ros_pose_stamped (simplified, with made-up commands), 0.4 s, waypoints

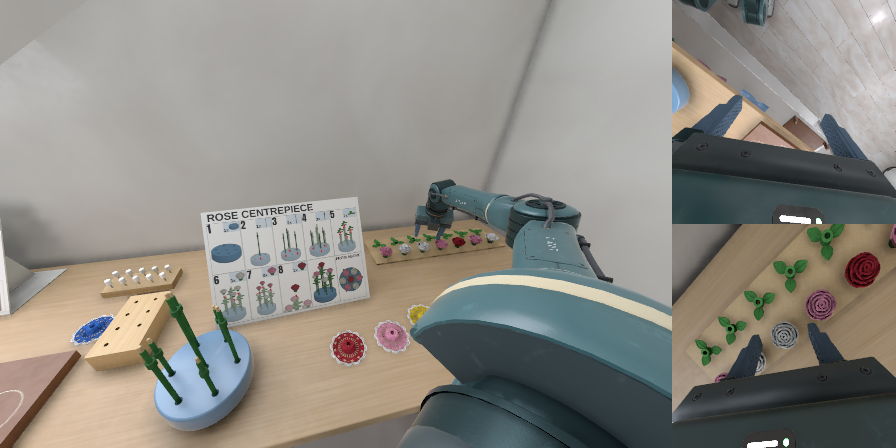R 376 -774 84, 18 -29 -94, -86 -51 -1, 64. L 338 331 235, 0 0 -100, 0 100 0, 110. Base. Head -43 30. Camera 96 -61 523, 64 -59 -50, -68 -73 0
right_pose: {position: {x: 0.3759, y: -0.7740, z: 0.0837}, orientation: {x: 0.856, y: -0.486, z: 0.153, w: 0.081}}
right_gripper: {position: 0.0641}
left_pose: {position: {x: 0.3381, y: 0.3311, z: 0.2345}, orientation: {x: 0.000, y: 1.000, z: 0.000, w: 0.000}}
left_gripper: {position: 0.1100}
base: {forward: 0.0000, left: 0.0000, turn_left: 0.000}
head: {pan: -0.746, tilt: 0.519}

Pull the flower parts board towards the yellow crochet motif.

right_pose: {position: {x: 0.3804, y: -0.7744, z: 0.0830}, orientation: {x: 0.851, y: -0.495, z: 0.153, w: 0.083}}
left_pose: {position: {x: 0.3379, y: 0.3312, z: 0.2345}, orientation: {x: 0.000, y: 1.000, z: 0.000, w: 0.000}}
base: {forward: 0.0000, left: 0.0001, turn_left: 0.000}
head: {pan: -0.745, tilt: 0.520}
